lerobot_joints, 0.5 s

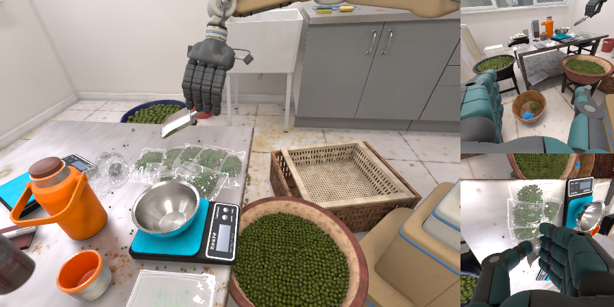R joints -1 95 73 -65 64 117, 497 -684 798, 41 15 -90, 67 62 41, 11, tips 0 -23 179, 43 14 184, 14 14 184, -14 14 184, -43 14 183. L joints 27 44 55 117 -79 -9, 625 354 680, 42 -86 -28, -91 -42 -8, 156, tips 0 97 180, 43 -93 183, 14 -93 183, -14 -93 183, -43 -93 183. Torso joints 304. Camera 788 -114 1096, -43 -66 -61, -81 58 -6
{"right_j1.pos": -1.4, "right_j2.pos": 95.2, "right_j3.pos": 72.6, "right_j4.pos": -64.9, "right_j5.pos": 63.8, "right_j6.pos": 116.6, "right_grip.pos": 7, "right_thumb_x.pos": 0.0, "right_thumb_y.pos": -22.5, "right_thumb_z.pos": 179.0, "right_index_x.pos": 42.7, "right_index_y.pos": 14.2, "right_index_z.pos": 183.5, "right_middle_x.pos": 14.2, "right_middle_y.pos": 14.3, "right_middle_z.pos": 183.5, "right_ring_x.pos": -14.2, "right_ring_y.pos": 14.2, "right_ring_z.pos": 183.5, "right_little_x.pos": -42.7, "right_little_y.pos": 14.1, "right_little_z.pos": 183.5, "left_j1.pos": 27.3, "left_j2.pos": 44.3, "left_j3.pos": 54.5, "left_j4.pos": 117.1, "left_j5.pos": -78.7, "left_j6.pos": -8.7, "left_grip.pos": 100, "left_thumb_x.pos": 0.0, "left_thumb_y.pos": 96.6, "left_thumb_z.pos": 180.2, "left_index_x.pos": 42.7, "left_index_y.pos": -93.4, "left_index_z.pos": 183.4, "left_middle_x.pos": 14.2, "left_middle_y.pos": -93.4, "left_middle_z.pos": 183.4, "left_ring_x.pos": -14.2, "left_ring_y.pos": -93.4, "left_ring_z.pos": 183.4, "left_little_x.pos": -42.7, "left_little_y.pos": -93.4, "left_little_z.pos": 183.4, "t1.pos": 303.6}

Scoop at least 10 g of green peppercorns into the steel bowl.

{"right_j1.pos": -2.6, "right_j2.pos": 99.1, "right_j3.pos": 85.2, "right_j4.pos": -57.5, "right_j5.pos": 67.1, "right_j6.pos": 120.9, "right_grip.pos": 0, "right_thumb_x.pos": 0.0, "right_thumb_y.pos": 1.6, "right_thumb_z.pos": 168.8, "right_index_x.pos": 42.7, "right_index_y.pos": 2.5, "right_index_z.pos": 179.0, "right_middle_x.pos": 14.2, "right_middle_y.pos": 2.6, "right_middle_z.pos": 179.0, "right_ring_x.pos": -14.2, "right_ring_y.pos": 2.5, "right_ring_z.pos": 179.0, "right_little_x.pos": -42.7, "right_little_y.pos": 2.5, "right_little_z.pos": 179.0, "left_j1.pos": 27.2, "left_j2.pos": 44.3, "left_j3.pos": 54.6, "left_j4.pos": 117.1, "left_j5.pos": -78.7, "left_j6.pos": -8.7, "left_grip.pos": 100, "left_thumb_x.pos": 0.0, "left_thumb_y.pos": 96.6, "left_thumb_z.pos": 180.2, "left_index_x.pos": 42.7, "left_index_y.pos": -93.4, "left_index_z.pos": 183.4, "left_middle_x.pos": 14.2, "left_middle_y.pos": -93.4, "left_middle_z.pos": 183.4, "left_ring_x.pos": -14.2, "left_ring_y.pos": -93.4, "left_ring_z.pos": 183.4, "left_little_x.pos": -42.7, "left_little_y.pos": -93.4, "left_little_z.pos": 183.4, "t1.pos": 303.6}
